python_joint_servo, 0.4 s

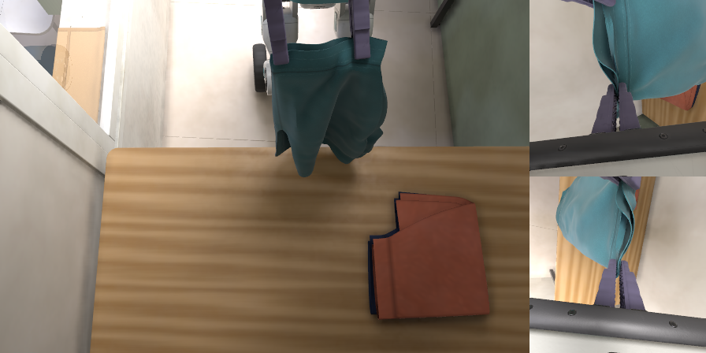R joints 127 21 -59 55 -100 115 -54, 543 -190 514, 55 12 -83, 84 -4 54, 7. L joints 144 -5 -93 63 -96 88 -23, 546 -59 513, 87 6 -49, -50 2 -87, 5. Torso joints 250. Base. Camera 923 -240 1193, -25 2 -97, 6 100 0
right.servo_j([2.224, 0.375, -1.029, 0.962, -1.750, 2.007, -0.945])
right.gripper.move(0.007)
left.servo_j([2.514, -0.083, -1.628, 1.097, -1.669, 1.531, -0.404])
left.gripper.move(0.005)
torso.move(0.250)
base.move(0.000, 0.000, 0.000)

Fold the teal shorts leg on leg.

right.servo_j([2.224, 0.376, -1.030, 0.965, -1.753, 2.008, -0.945])
right.gripper.move(0.008)
left.servo_j([2.514, -0.082, -1.629, 1.098, -1.672, 1.531, -0.405])
left.gripper.move(0.004)
